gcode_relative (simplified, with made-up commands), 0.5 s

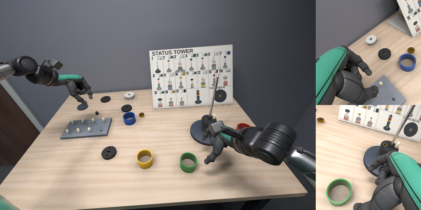R 487 25 846, -9 38 -92, 97 25 1, 49, tips 15 3 125, 16 90 125, 7 44 74, -10 40 66, -21 39 59. L 505 507 934, 5 -28 -96, -99 -15 0, 13, tips 15 -27 125, 15 -66 126, 6 -43 75, -10 -41 66, -21 -39 59. Base. Head 22 28. Camera 162 35 1263, 72 33 -61, 37 -93 -7

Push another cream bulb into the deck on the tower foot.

T1 G91 G1 X-19.6 Y20.8 Z-8.6 A0.7 B0.5 C-0.4 S48.8
T2 G91 G1 X-17.3 Y96.4 Z-71.4 A0.5 B0.6 C3.4 S12.3
